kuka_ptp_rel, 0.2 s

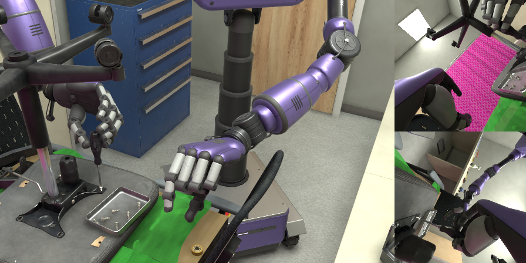R joints -13 106 -54 113 -114 -61 103, 532 -659 915, 97 -5 -24, 7 100 6, 26, tips 25 56 218, 37 107 219, 7 108 219, -21 102 213, -48 106 191. L joints 59 -15 -92 49 119 19 -69, 811 -474 846, 55 -51 -66, -27 64 -72, 45, tips 27 -33 218, 27 -132 220, 11 -76 130, -17 -70 116, -37 -68 104. Torso joints 507. Camera 1647 -705 1605, -81 26 -52, 29 96 2

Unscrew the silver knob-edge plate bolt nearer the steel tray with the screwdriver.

R: PTP_REL {A1 -2.05, A2 -0.49, A3 3.89, A4 -6.67, A5 -12.53, A6 -2.60, A7 10.25}
R: GRIP(10.8)
